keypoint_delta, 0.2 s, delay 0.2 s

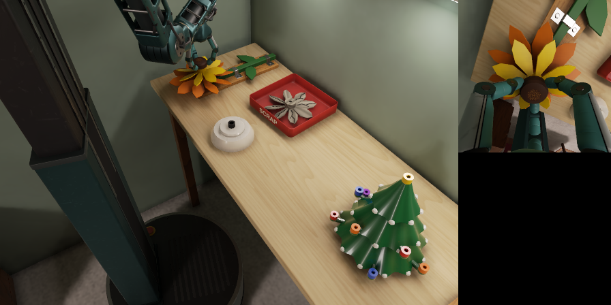R -138 692 1063, 0 100 -1, 53 -1 -85, 42, tips 0 -30 152, 25 14 151, -26 15 152. Base. Camera 805, -4 73 68, 100 6 0

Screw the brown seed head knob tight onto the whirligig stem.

R498499499528500516473502489t500497500i502502500m497501500 B500500500
